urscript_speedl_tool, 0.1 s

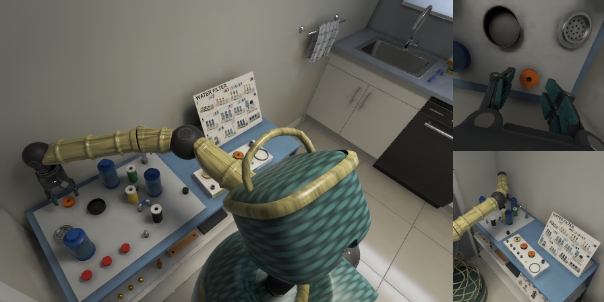R -533 912 543, 0 100 0, -77 0 -64, 60. Camera 986, 8 73 67, 99 -11 0

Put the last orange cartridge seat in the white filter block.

speedl(in_tool([0.002, 0.003, 0.008, 0.00, 0.00, 0.00]), a=5)
rq_move(119)
